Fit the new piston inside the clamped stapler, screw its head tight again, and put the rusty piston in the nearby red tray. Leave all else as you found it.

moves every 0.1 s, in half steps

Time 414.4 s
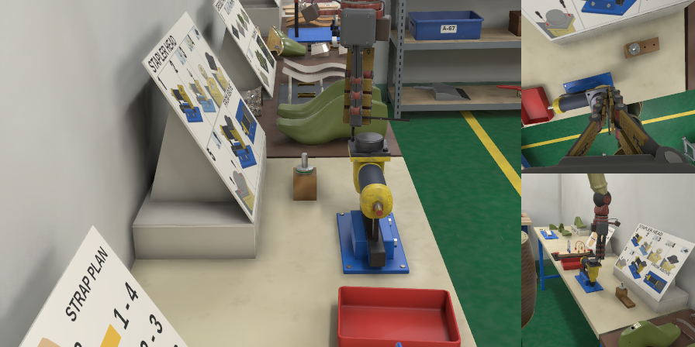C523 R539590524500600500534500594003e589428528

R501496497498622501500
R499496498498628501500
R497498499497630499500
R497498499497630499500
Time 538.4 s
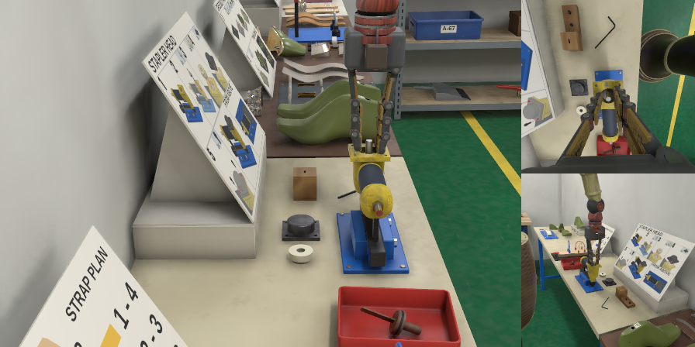C523 R544598519500600500600500495024e586433524

hold
hold
R503474503
R501452502
R492442493500506500500
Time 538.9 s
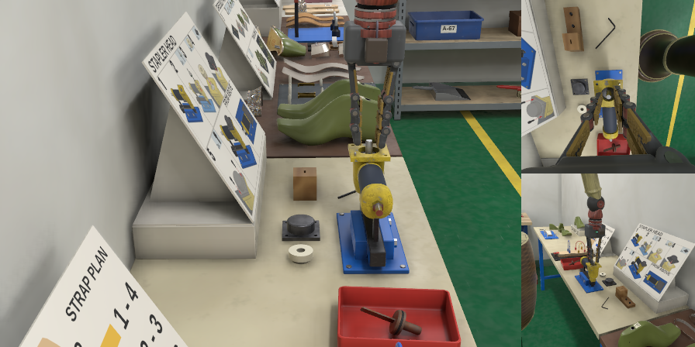C523 R544594519499600500600501495024e589430524

R483454481499514498500
R452472458499530498500
R425490437498544501500
R412502422498552501500
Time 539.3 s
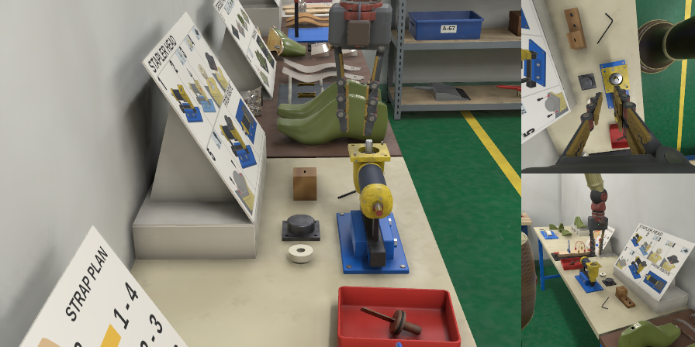C523 R535588511500600500597500477024e589429520

R412504422498554501500
R419506427498552501500
R430516437498550501500
R451546456498544501500
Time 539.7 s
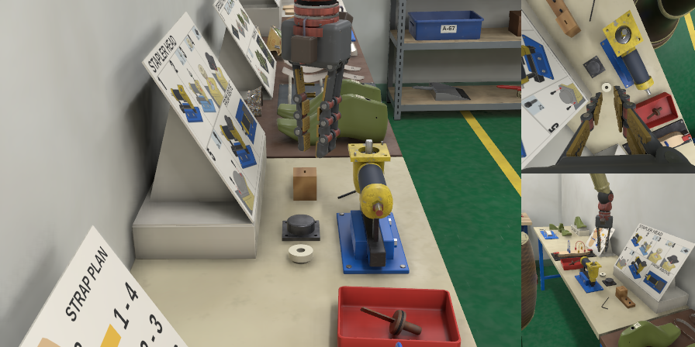C523 R518590496500600501583500444024e580438512

R471574476498538501536
R490592492498528501500
R497590499497518503500
R503584503497510503500
